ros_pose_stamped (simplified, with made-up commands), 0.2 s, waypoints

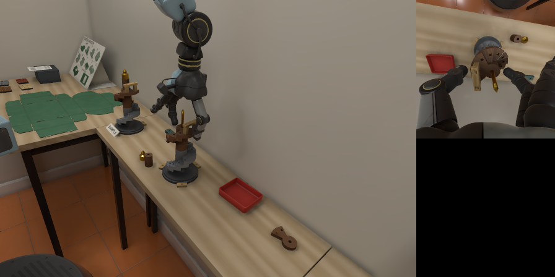R 530 -347 191, 1 3 -100, 21 98 3, 79, tips 0 -52 176, 30 123 159, 0 51 178, -30 125 157. Camera -22 -760 550, 74 44 -50, 55 -83 9
pose: {position: {x: 0.5296, y: -0.3473, z: 0.1910}, orientation: {x: 0.105, y: 0.994, z: 0.013, w: 0.003}}
gripper: {position: 0.0794}
thumb: {thumb_x: 0.0000, thumb_y: -0.0521, thumb_z: 0.1760}
index: {index_x: 0.0303, index_y: 0.1230, index_z: 0.1586}
middle: {middle_x: 0.0000, middle_y: 0.0506, middle_z: 0.1783}
ring: {ring_x: -0.0303, ring_y: 0.1246, ring_z: 0.1568}

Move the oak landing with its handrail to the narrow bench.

pose: {position: {x: 0.5295, y: -0.3474, z: 0.1890}, orientation: {x: 0.105, y: 0.994, z: 0.013, w: 0.003}}
gripper: {position: 0.0701}
thumb: {thumb_x: 0.0000, thumb_y: -0.0471, thumb_z: 0.1760}
index: {index_x: 0.0303, index_y: 0.1258, index_z: 0.1558}
middle: {middle_x: 0.0000, middle_y: 0.0456, middle_z: 0.1783}
ring: {ring_x: -0.0303, ring_y: 0.1252, ring_z: 0.1573}
